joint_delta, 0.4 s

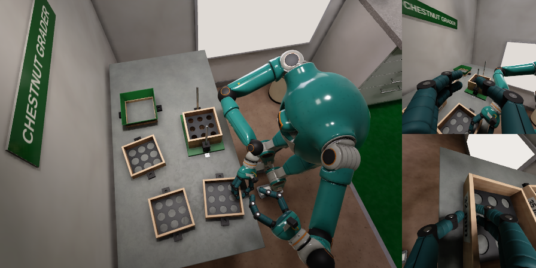R joints 96 18 -76 103 -147 59 -68, 427 247 26, 37 65 -66, 91 -12 39, 17, tips 0 -17 145, 12 16 147, -12 17 147. L joints 43 54 47 109 -61 86 -113, 441 327 359, 45 -89 -7, -89 -45 2, 23, tips 0 21 145, 12 -19 147, -12 -19 147. Torso joints 394. Base. Camera 657 461 1114, -10 -46 -88, -98 21 0

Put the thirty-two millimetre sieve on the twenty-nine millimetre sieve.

R499498499497499498499489t500504500i500498499m500493500 L500500500500500500500501t500501500i500500500m500500500 B500500500
